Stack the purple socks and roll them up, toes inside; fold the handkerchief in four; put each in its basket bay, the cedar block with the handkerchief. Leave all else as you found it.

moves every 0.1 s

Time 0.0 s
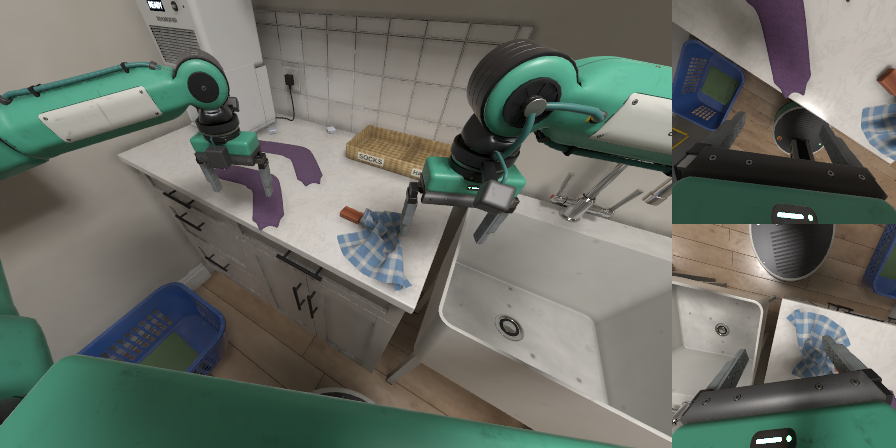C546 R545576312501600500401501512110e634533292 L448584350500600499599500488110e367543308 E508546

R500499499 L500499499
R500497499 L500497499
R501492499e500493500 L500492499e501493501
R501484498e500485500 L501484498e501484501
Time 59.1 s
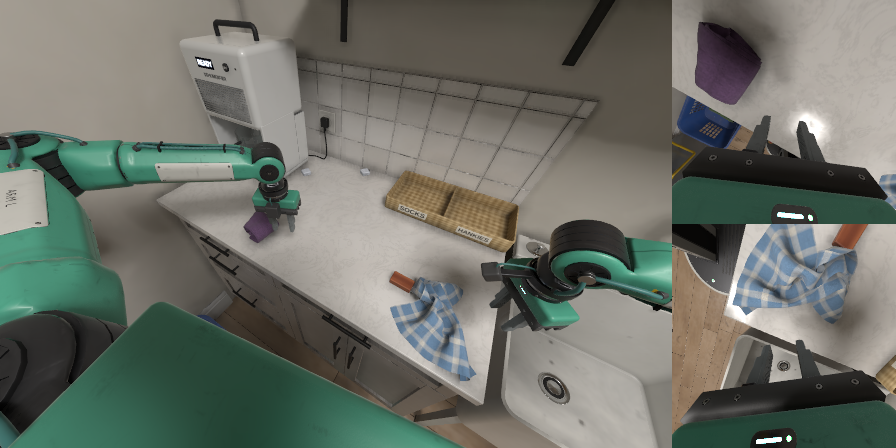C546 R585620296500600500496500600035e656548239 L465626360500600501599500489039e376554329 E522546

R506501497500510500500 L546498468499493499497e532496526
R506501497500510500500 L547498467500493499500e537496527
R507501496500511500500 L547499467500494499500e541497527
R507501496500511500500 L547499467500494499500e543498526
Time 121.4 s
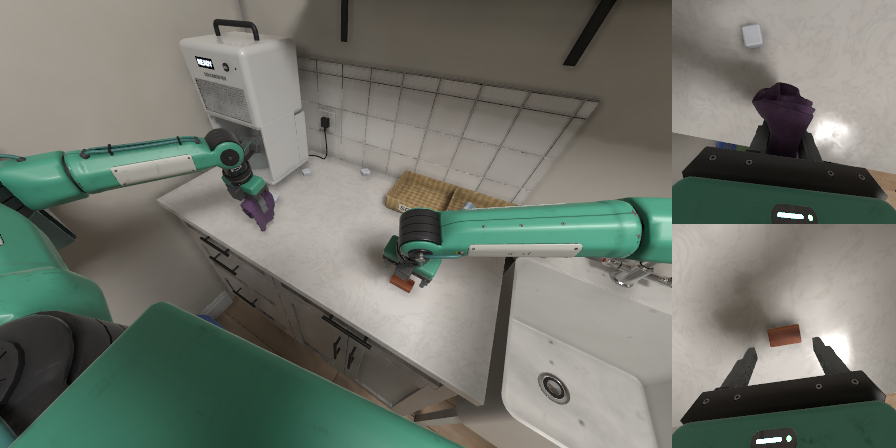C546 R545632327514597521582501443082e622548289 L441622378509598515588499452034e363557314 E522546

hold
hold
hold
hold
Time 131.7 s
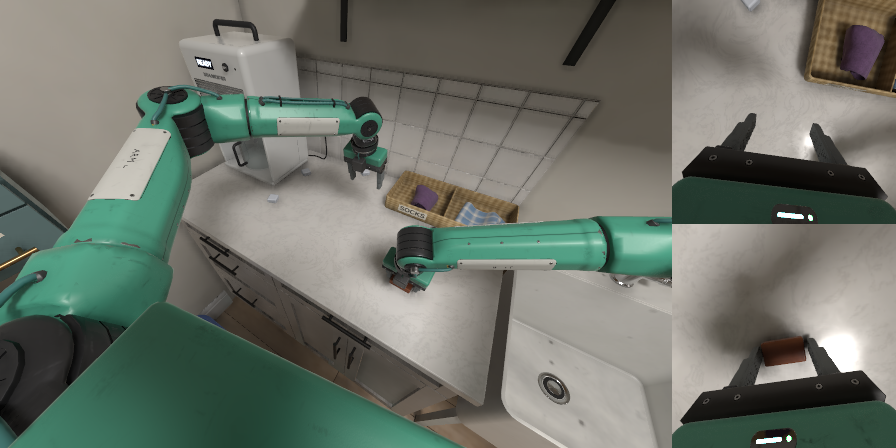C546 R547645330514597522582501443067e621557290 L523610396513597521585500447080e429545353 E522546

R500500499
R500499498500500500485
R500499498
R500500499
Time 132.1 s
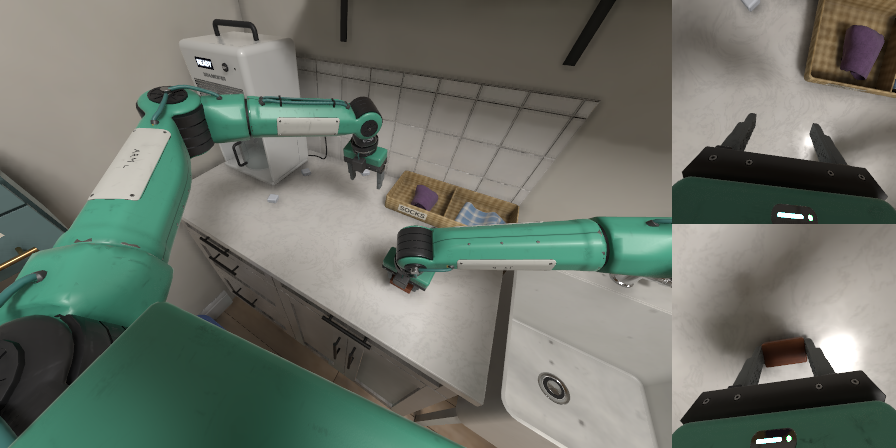C546 R547646330514597522582501443059e621557290 L523610396513597521585500447080e429545353 E522546

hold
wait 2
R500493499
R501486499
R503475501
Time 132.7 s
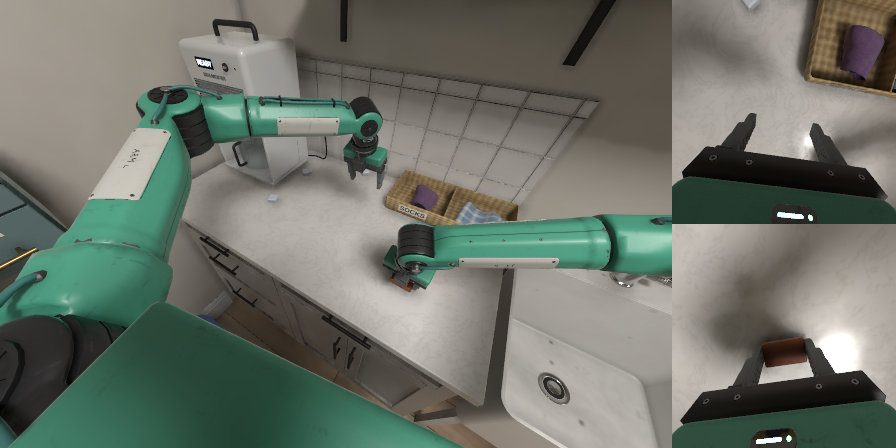C546 R547643330514597522582501443059e621555289 L523610396513597521585500447080e429545353 E522546

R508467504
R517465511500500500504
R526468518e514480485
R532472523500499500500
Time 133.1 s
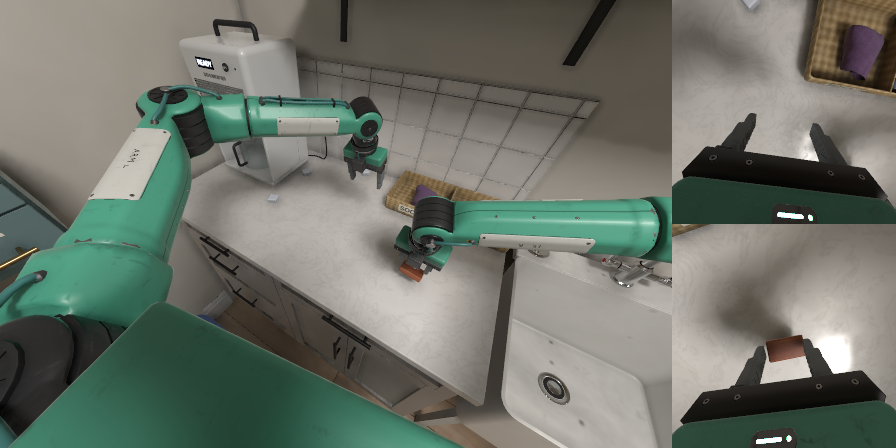C546 R552631334514597522582501443055e626547285 L523609396513597521585500447080e429545353 E522546

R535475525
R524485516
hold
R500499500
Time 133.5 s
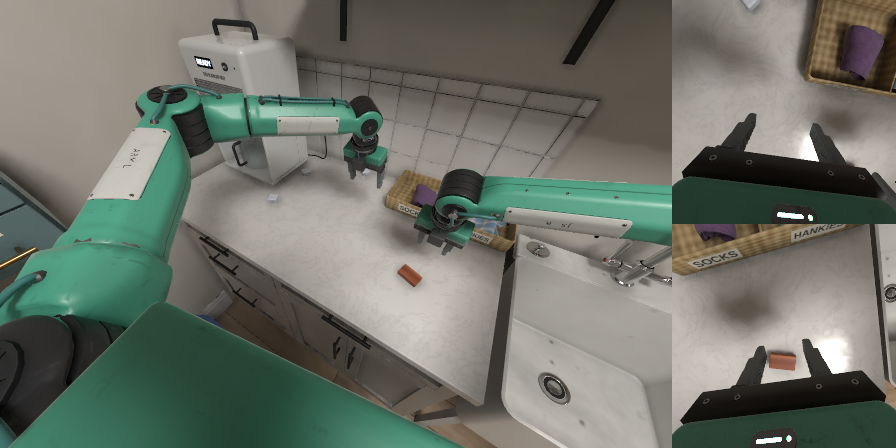C546 R564622343513597522583501444053e630543280 L523609396513597521585500447080e428545353 E522546

hold
hold
R499500498500500500505
R496503496500503500500
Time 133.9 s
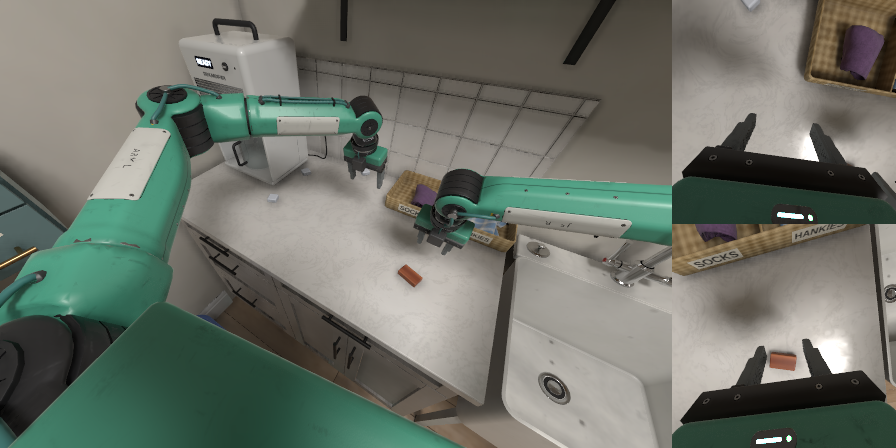C546 R564622343514597522583501444059e630543280 L523609396513597521585500447080e428545353 E522546

R491508492500506499518
R483516487499510499500
R477523483499513499505
R478529484499514499500
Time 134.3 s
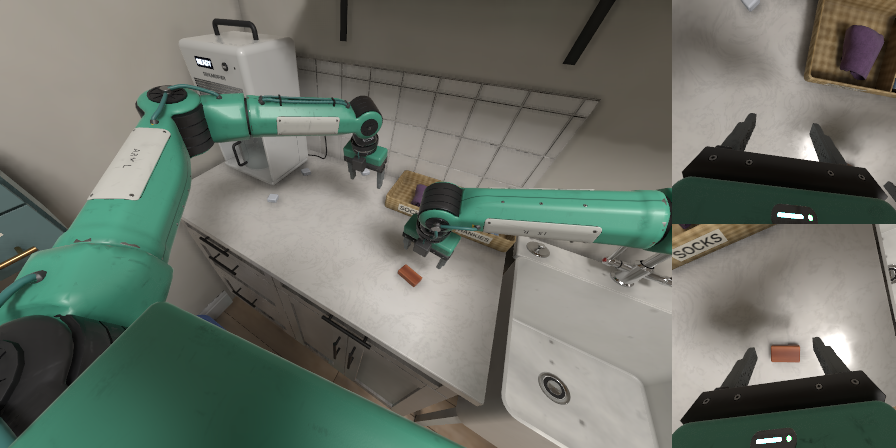C546 R557629338518597519574499433082e625547285 L523609396513597521585500447080e428545353 E522546

R484532488500513500500
R492530494501509501500
R499526498e495515505
R502518500501501500500
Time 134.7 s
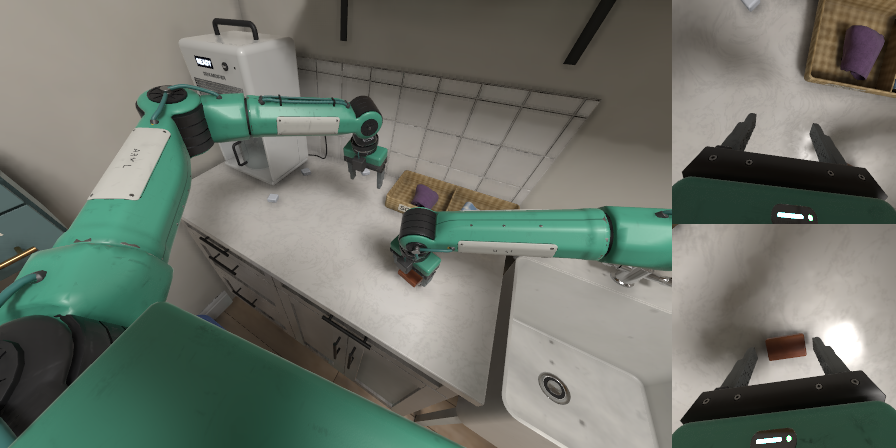C546 R553642335520597516564500423082e620555290 L523609396513597521585500447080e429545353 E522546

R502510500500501500488
R501504500
hold
hold
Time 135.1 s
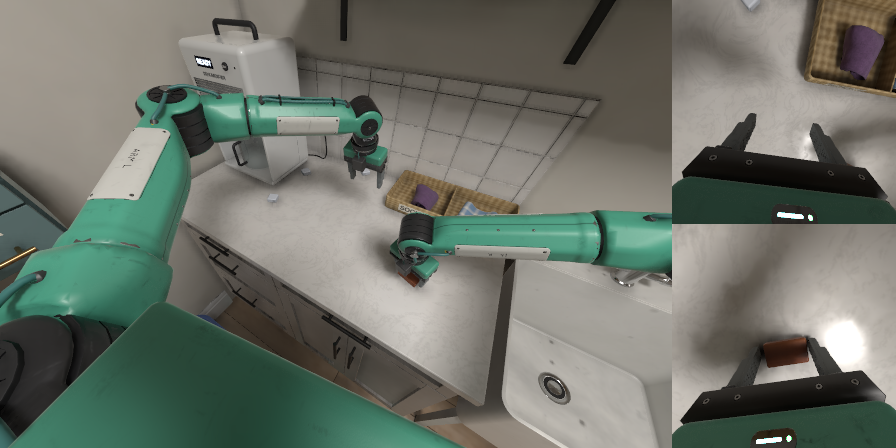C546 R553645335520597516564500423070e620556290 L523609396513597521585500447080e429545353 E522546

R500499499501500500489
hold
R501500499500500500490
R501500498500500500490
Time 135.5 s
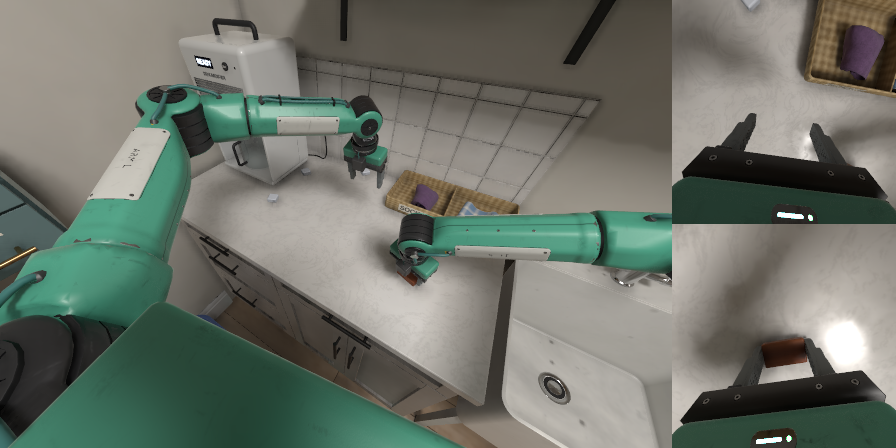C546 R553645336520597517564500423059e620556290 L523609396513597521585500447080e429545353 E522546

R500500498500500500490
hold
R500500499
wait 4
R500494499
R501486499
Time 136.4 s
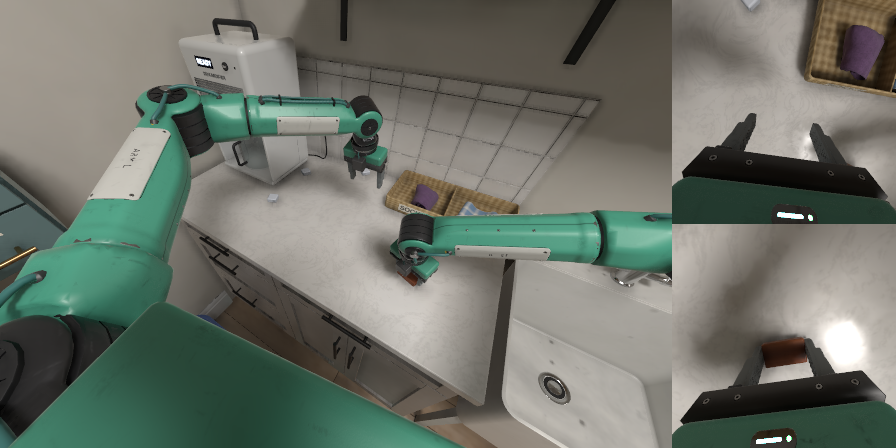C546 R553644335520597516564500423059e620556290 L523609396513597521585500447080e429545353 E522546

R504474502
R508466505500499500500
R517463511500497500500
R526466518500496500500
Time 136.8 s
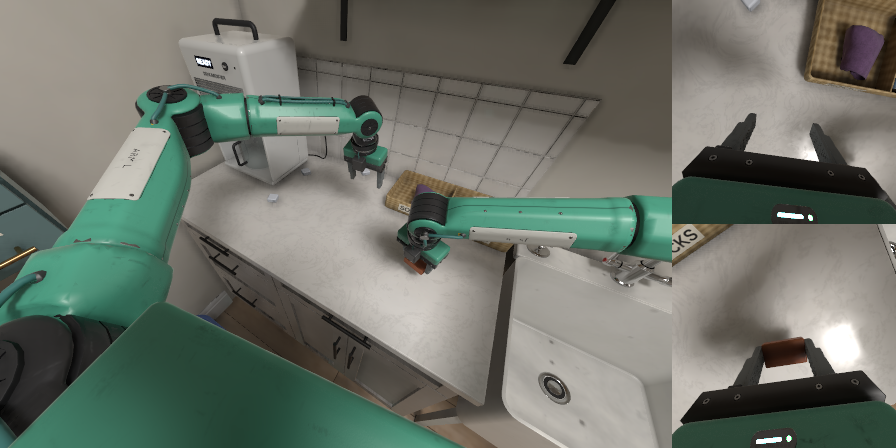C546 R557631339520597517565500424059e624549286 L523609396513597521585500447080e429545353 E522546

R532471523500496500500e513484486
R535475526500495500500
R538481528501495500500
R539487529501495500500
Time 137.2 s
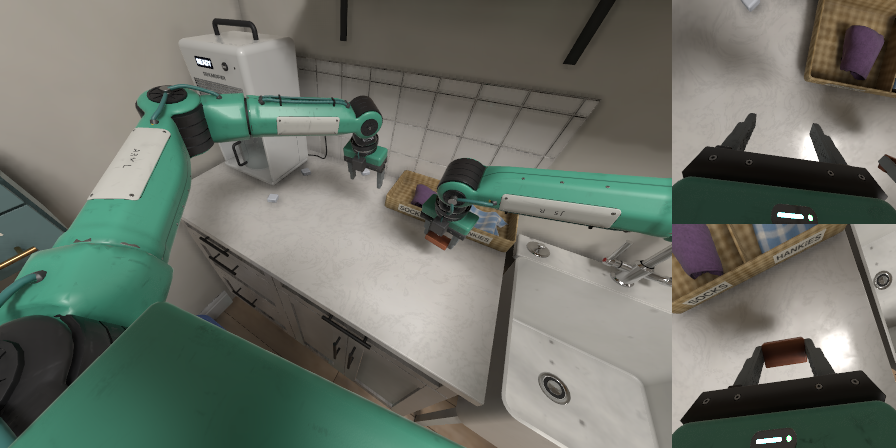C546 R572621350518597518571500429059e630544280 L523609396513597521585500447080e429545353 E522546

R541493530501495500500
R541497530500494499500
R541499530501494499500
R540499530501494500500e500505501
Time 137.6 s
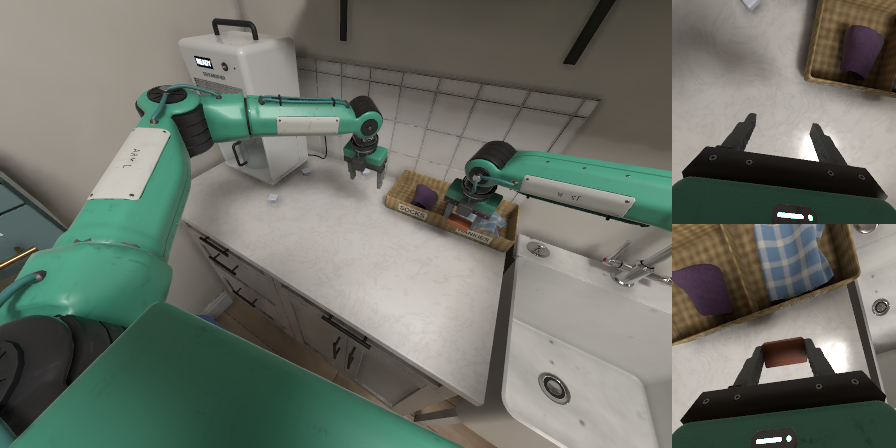C546 R590619364517597519576500435059e632546278 L523609396513597521585500447080e428545353 E522546

R541501530501495500500
R540503530501495499500
R540507530501494499500
R539510529501494499500
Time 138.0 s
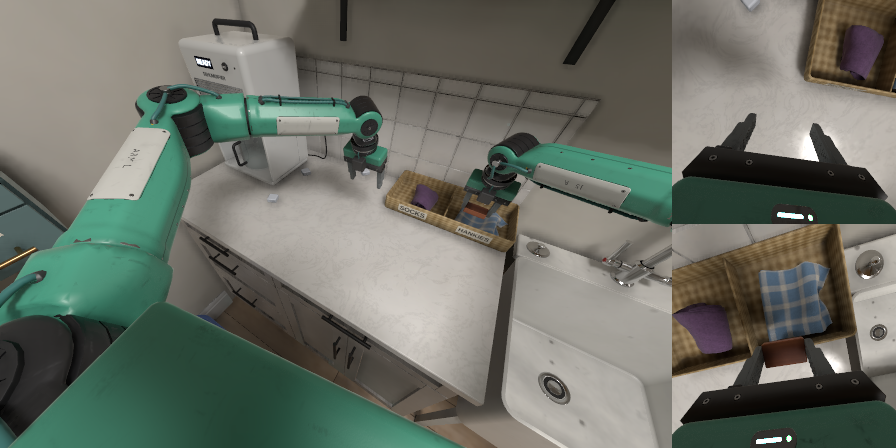C546 R608621378515597521582500442059e631550280 L523609396513597521585500447080e428545353 E522546

R534515525501495499500
R527519521501496499500
R516527513
R506532505
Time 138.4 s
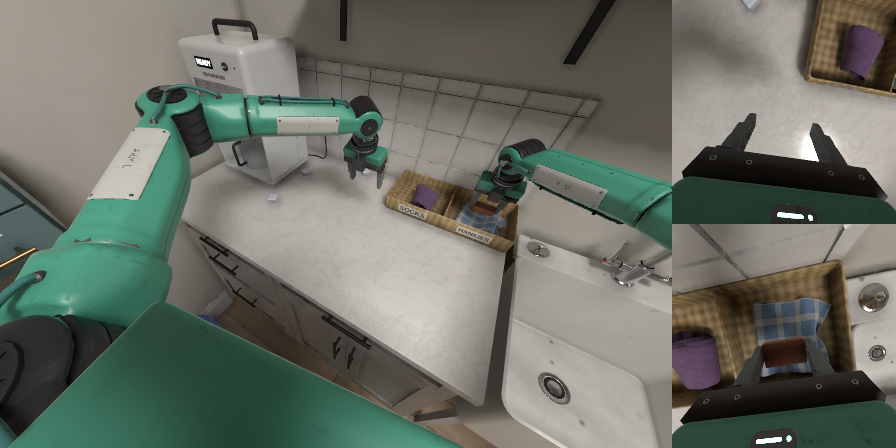C546 R620630387514596522585500447059e627558284 L523609396513597521585500447080e428545353 E522546

R501531500501500500500
R500525499
R499516499
R498508499500500500514
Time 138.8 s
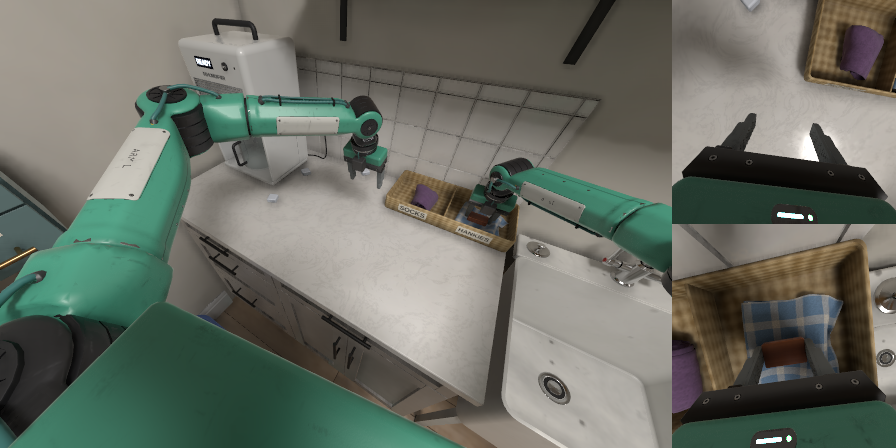C546 R621641388514596523585500447059e626564285 L523609396513597521585500447080e428545353 E522546

R498503498
hold
R500499499
hold
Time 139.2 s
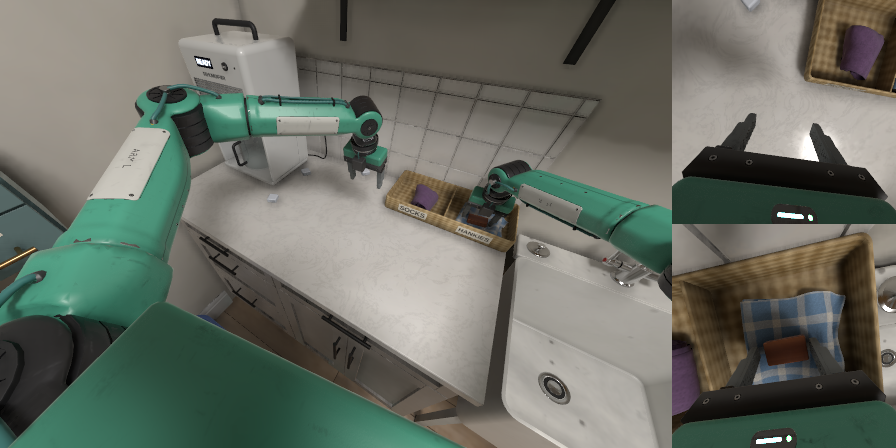C546 R620643388514596523585500447073e625565286 L523609396513597521585500447080e428545353 E522546

hold
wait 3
R499498498
hold
hold
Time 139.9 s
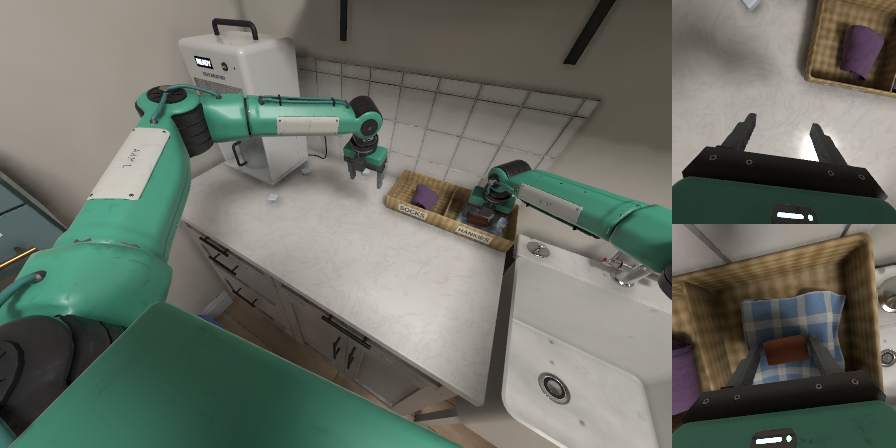C546 R620643388514596523585500447073e625565286 L523609396513597521585500447080e428545353 E522546

hold
R498493498
R497485496
R496474493
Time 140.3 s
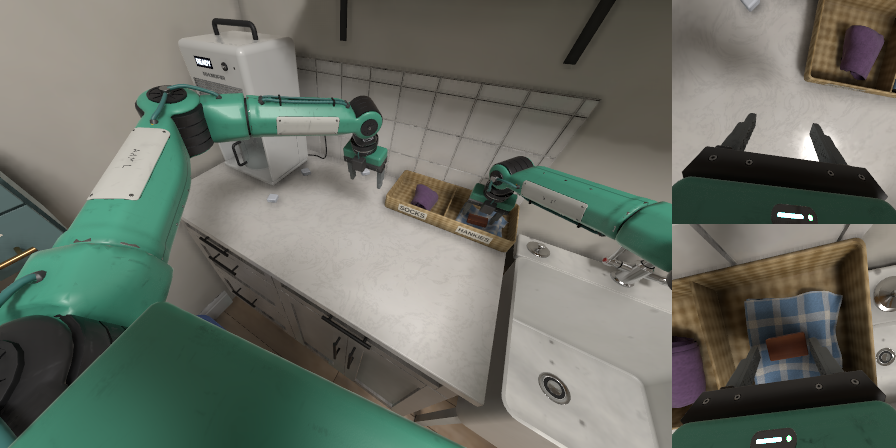C546 R620640387514596523585500447073e626563285 L523609396513597521585500447080e428545353 E522546

R496466490
R495460487
R495459482e510475489
R496458476
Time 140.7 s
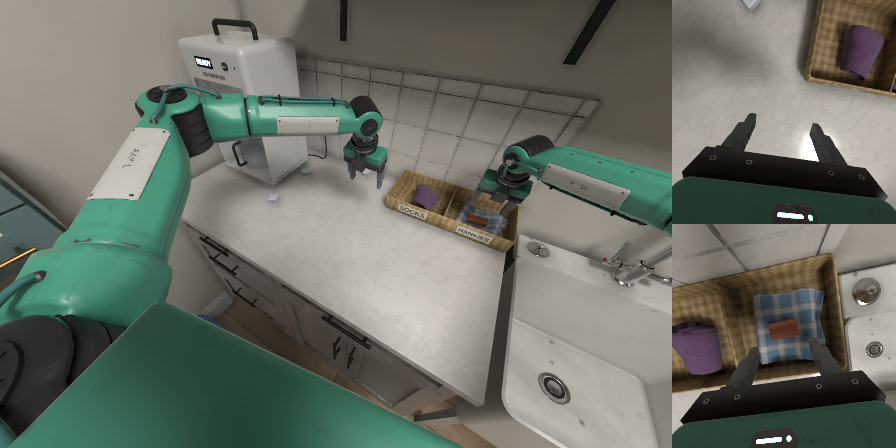C546 R618622381514596523585500447073e631553280 L523609396513597521585500447080e428545353 E522546

R497459470
R498461468
R498464470499500501500
R498473477
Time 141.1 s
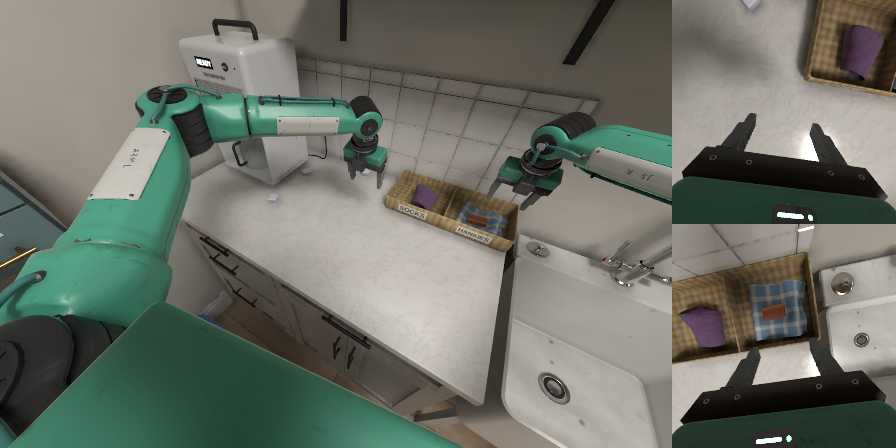C546 R617607370514596523585500447073e639543269 L523609396513597521585500447080e428545353 E522546

R499484485
R499493492
R500497497
hold
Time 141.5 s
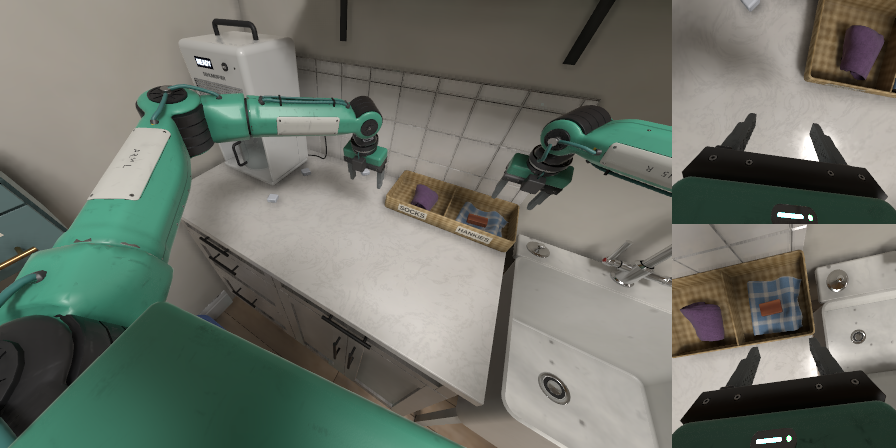C546 R617603366514597522585500447073e641541266 L523609396513597521585500447080e428545353 E522546

hold
hold
hold
hold
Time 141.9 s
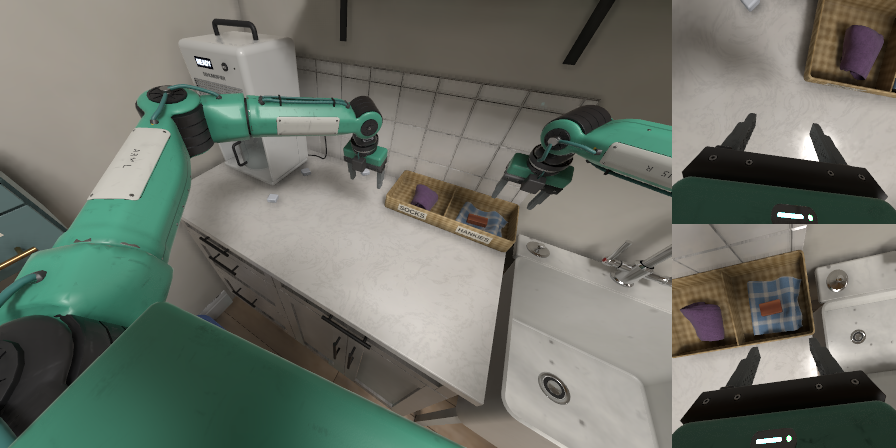C546 R617603366514597522585500447073e641541266 L523609396513597521585500447080e428545353 E522546

hold
hold
hold
hold
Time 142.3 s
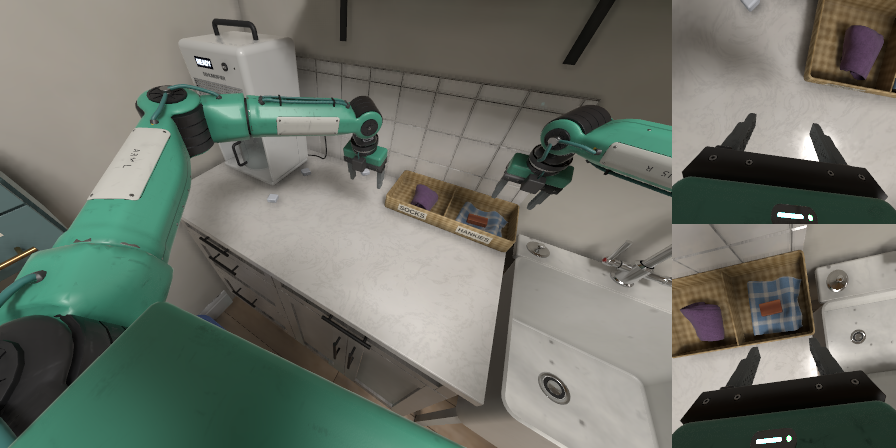C546 R617603366514597522585500447073e641541266 L523609396513597521585500447080e428545353 E522546

done
